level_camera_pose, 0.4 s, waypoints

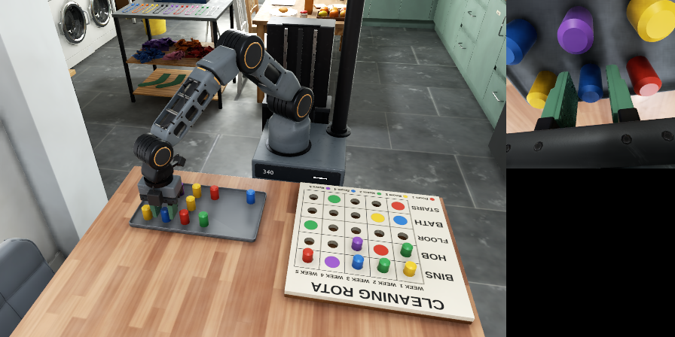R -240 698 773, 0 100 1, 98 0 -18, 34. Base. Camera 1665, -1 59 81, 100 1 0
R440674443500600501598500482034 B500500500

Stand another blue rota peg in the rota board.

R440674443500600501598500482000
